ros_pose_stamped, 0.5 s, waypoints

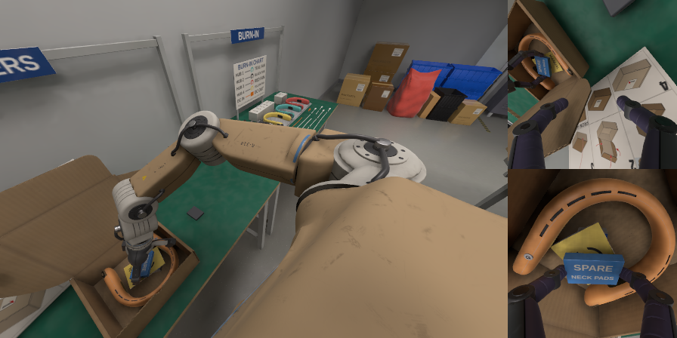R 463 -37 51, 25 25 -94, -71 71 0, 68, tips 0 -42 146, 0 43 146. L 559 180 228, 10 -35 -93, 54 81 -25, 67, tips 0 42 146, 0 -42 147. Base. Head -57 42. Camera 65 -69 632, 40 -62 -68, -83 -55 0
right_pose: {position: {x: 0.4629, y: -0.0369, z: 0.0514}, orientation: {x: -0.376, y: 0.909, z: 0.068, w: 0.165}}
right_gripper: {position: 0.0685}
right_thumb: {thumb_x: 0.0000, thumb_y: -0.0418, thumb_z: 0.1459}
right_index: {index_x: 0.0000, index_y: 0.0433, index_z: 0.1465}
left_pose: {position: {x: 0.5588, y: 0.1795, z: 0.2279}, orientation: {x: 0.268, y: 0.945, z: -0.160, w: 0.097}}
left_gripper: {position: 0.0671}
left_thumb: {thumb_x: 0.0000, thumb_y: 0.0422, thumb_z: 0.1463}
left_index: {index_x: 0.0000, index_y: -0.0415, index_z: 0.1469}
base: {forward: 0.0000, left: 0.0000, turn_left: 0.000}
head: {pan: -0.988, tilt: 0.740}

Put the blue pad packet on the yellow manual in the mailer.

right_pose: {position: {x: 0.4626, y: -0.0373, z: 0.0409}, orientation: {x: -0.375, y: 0.909, z: 0.068, w: 0.167}}
right_gripper: {position: 0.0816}
right_thumb: {thumb_x: 0.0000, thumb_y: -0.0505, thumb_z: 0.1461}
right_index: {index_x: 0.0000, index_y: 0.0515, index_z: 0.1465}
left_pose: {position: {x: 0.5587, y: 0.1795, z: 0.2279}, orientation: {x: 0.268, y: 0.945, z: -0.159, w: 0.097}}
left_gripper: {position: 0.0675}
left_thumb: {thumb_x: 0.0000, thumb_y: 0.0421, thumb_z: 0.1456}
left_index: {index_x: 0.0000, index_y: -0.0418, index_z: 0.1469}
base: {forward: 0.0000, left: 0.0001, turn_left: 0.000}
